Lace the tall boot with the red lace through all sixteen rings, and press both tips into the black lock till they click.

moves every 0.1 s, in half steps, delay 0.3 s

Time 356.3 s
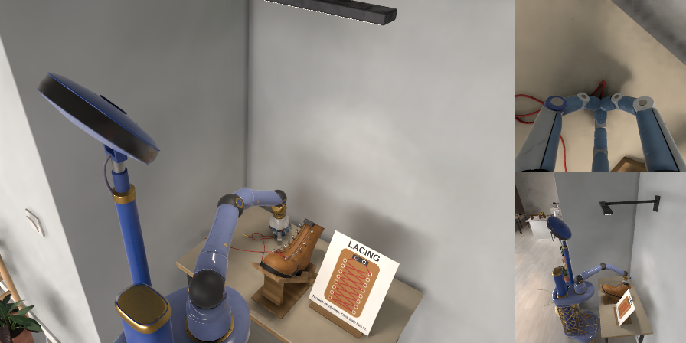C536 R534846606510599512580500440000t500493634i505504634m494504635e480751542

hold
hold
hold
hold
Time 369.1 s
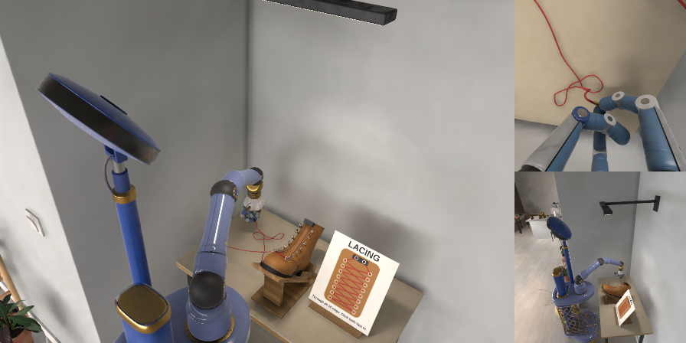C536 R502818606500600500459500591014t500528600i508503632m491504634e473727535

R498408471500574500500
R497408468500576500500
R499412464500576500500
R499416462503574499500e472452461
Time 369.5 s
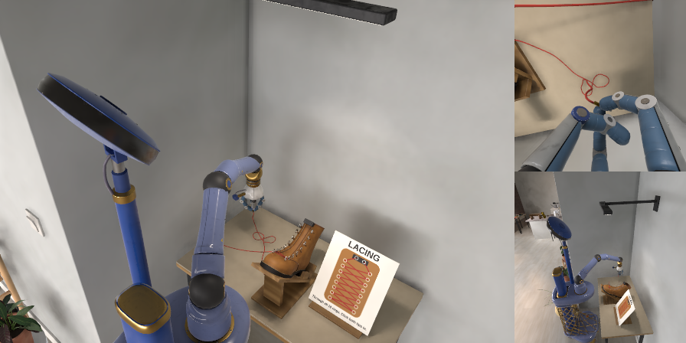C536 R501800601500600500505500600014t500528600i508503632m491504634e468714528

R500420461504574500500e471454458
R500420461506574501500e474456455
R501420459504574500500
R501420459504574500500
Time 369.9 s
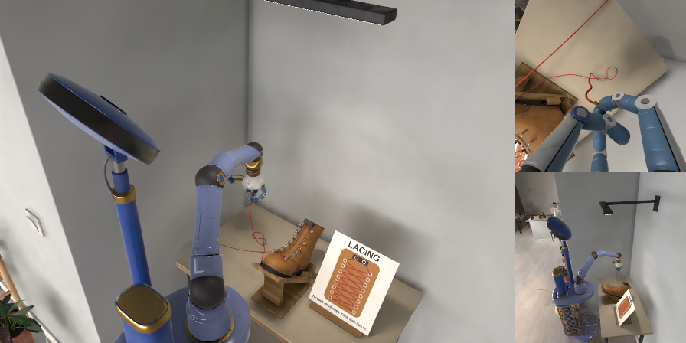C536 R500782593500600503557497582014t500528600i508503632m491504634e463703519

R501420459505574498500
R500424461505570498500
R499440469503556499500
R501458478502540501500
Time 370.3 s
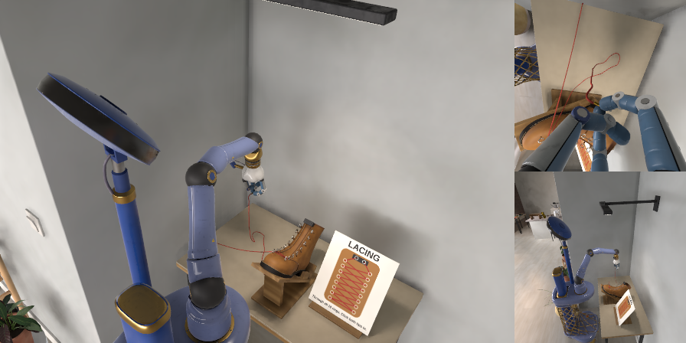C536 R501765585503600507592495540014t500528600i508503632m491504634e458694509

R502478490500522500500
hold
hold
hold
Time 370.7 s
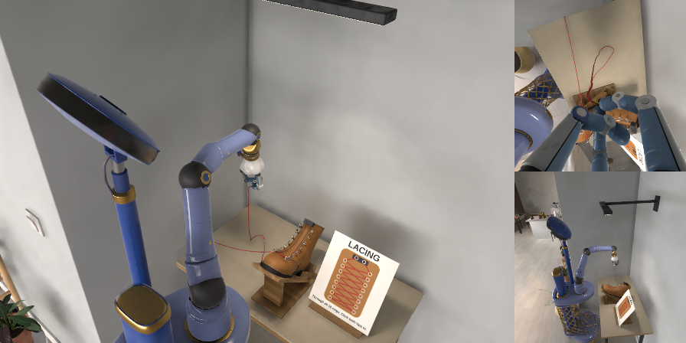C536 R501753578506599508600494502014t500528600i508503632m491504634e456691503

hold
hold
hold
hold
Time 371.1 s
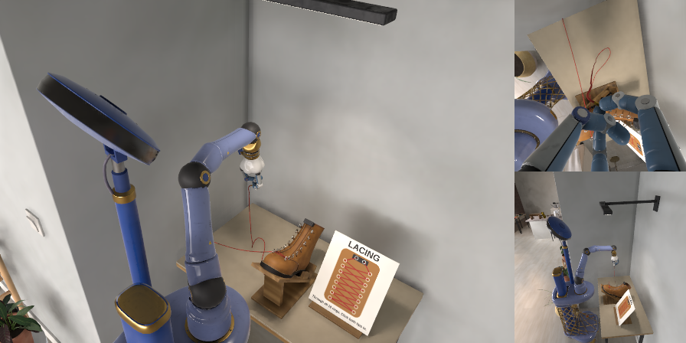C536 R501753578506600508600494502014t500528600i508503632m491504634e456691503

hold
hold
hold
hold
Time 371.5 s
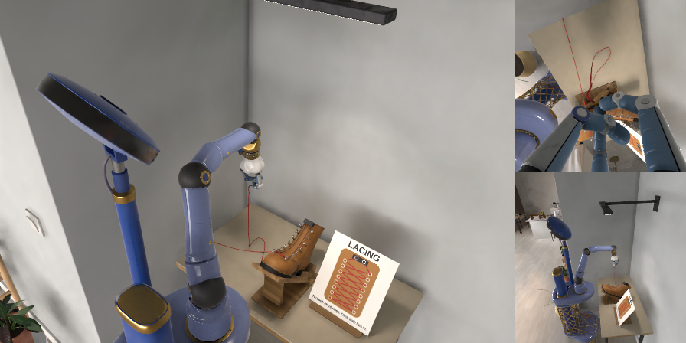C536 R501753578506600508600494502014t500528600i508503632m491504634e456691503

hold
hold
hold
hold
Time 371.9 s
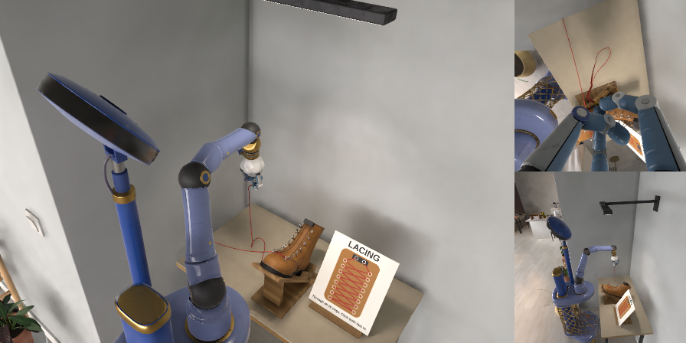C536 R501753578506600508600494502014t500528600i508503632m491504634e456691503

hold
hold
hold
hold
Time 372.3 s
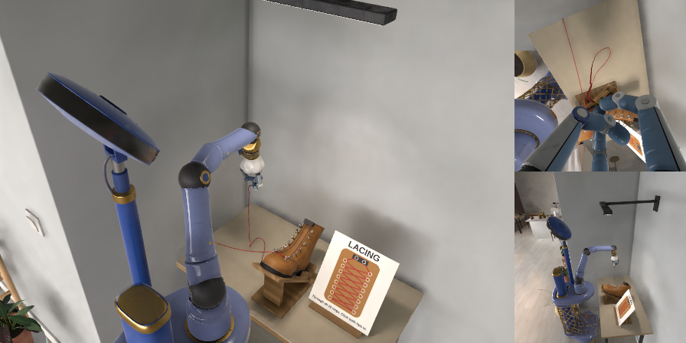C536 R501753578506600508600494502014t500528600i508503632m491504634e456691503

R499518482499514502500
R499538464498530504500
R499554449498544505500e481492483
R501564439495552506500
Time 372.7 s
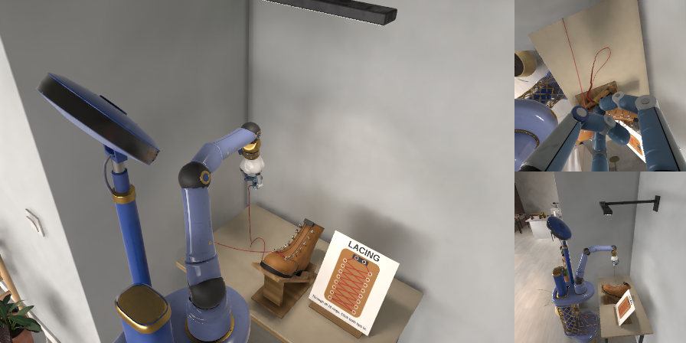C536 R501753578506600508600494501014t500528600i508503632m491504634e456691503

R501570435494556508500
R504570432492556507500
R516568430484546510500
R528564434477532516500
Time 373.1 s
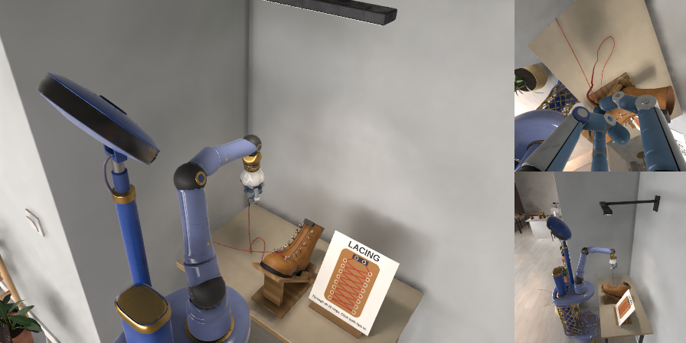C536 R501766567503600504595498468014t500528600i507503632m491504634e453689499

R544556436471522520500
R555550437465514524500
R563538443464506526500
R568526447466502526500e572560574
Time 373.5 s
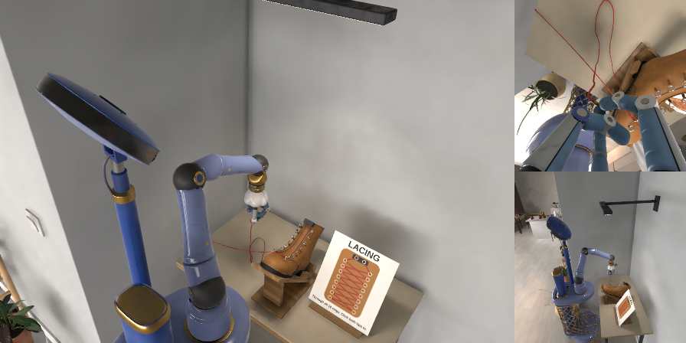C536 R504781552493599491581501441014t500528600i507503632m491504634e456692506

R561516453479500517500e557544548
R551510459492500507500
R544506461
R545506463
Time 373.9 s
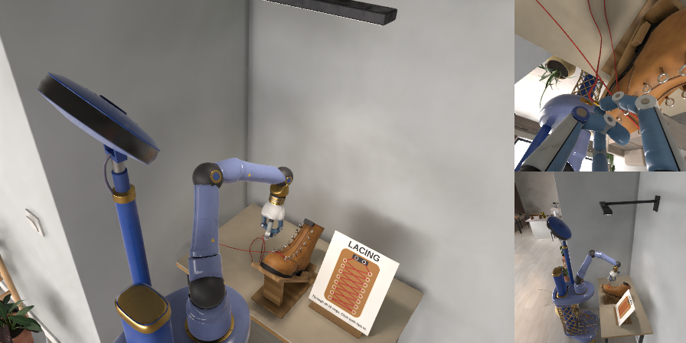C536 R517788539474591468578500437014t500528600i507503632m492503634e469703520

R544504470502500496500
R543504478505500494500
R542506488514500489500
R545510498523500484500
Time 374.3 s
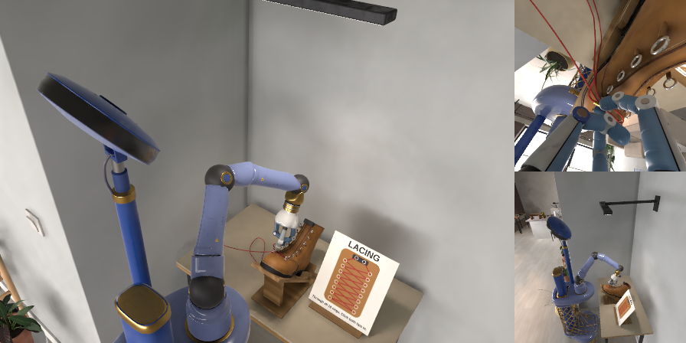C536 R528789531473591468578501437014t500528600i507503632m492503634e476704520

R544508496527500488500
R542508488530500501500
R539508480532502517500
R535508476535502529500
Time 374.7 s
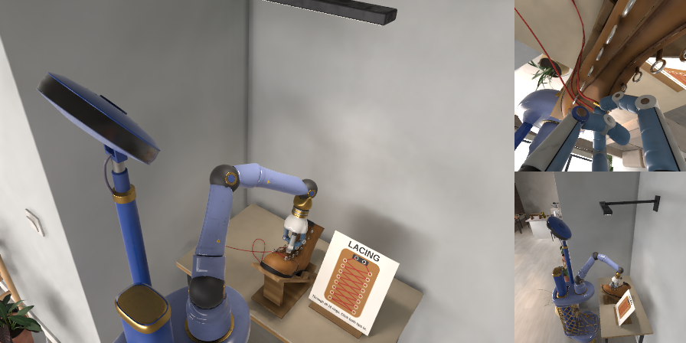C536 R537791530480596479578502437014t500528600i507503632m492503634e479701516

R528512477540502538500e595516475
R522516479544504544500e605532477
R518518484542504543500
R514520489537504539500
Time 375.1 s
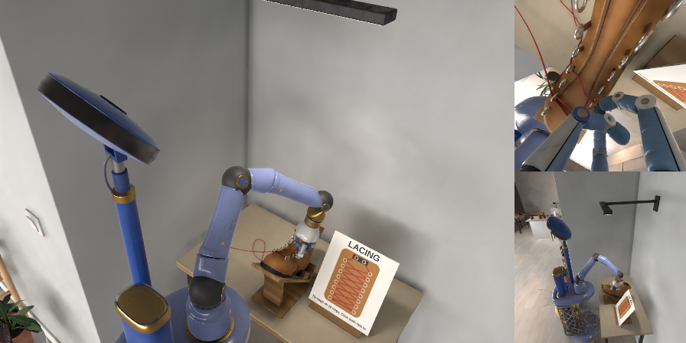C536 R545793526463593506574533441014t500528600i507503632m492503634e495701510

R507522494532504532500
R501524498527504528500
R498524499524504524500
R498524499522504523500
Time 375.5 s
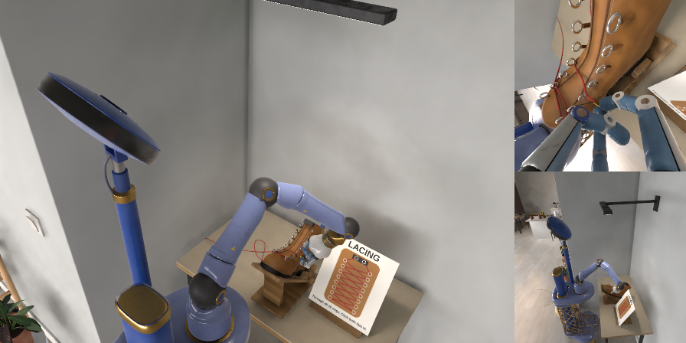C536 R547797524440574530558566453014t500528600i507503632m492503634e514710506

R498522499520504520500
R497518501517504516500
R497510501
R500504500503500503500
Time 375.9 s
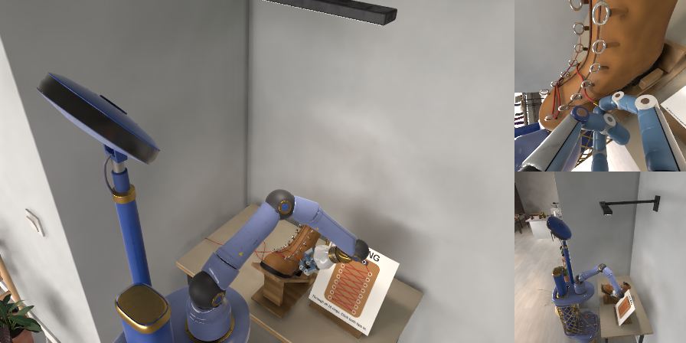C536 R547801524431559541547580463014t500528600i507503632m492503634e525718502

hold
hold
hold
R498500499
